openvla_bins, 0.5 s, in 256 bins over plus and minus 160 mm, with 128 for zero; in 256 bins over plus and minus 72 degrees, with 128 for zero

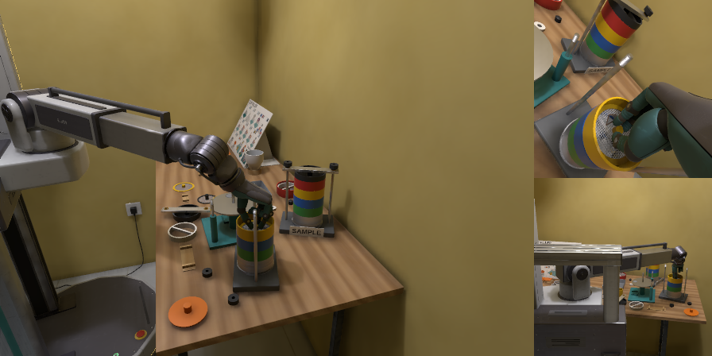R -31 120 828, 0 95 31, 92 -12 36, 7, tips 15 37 121, 24 58 122, 6 60 122, -8 29 68, -17 31 59. Base. Camera 1376, 0 -91 -40

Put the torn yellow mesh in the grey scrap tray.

127 103 117 128 128 128 0 129 128 128 128 128 128 128 128 128 128 129 128 128 128 130 128 128 128
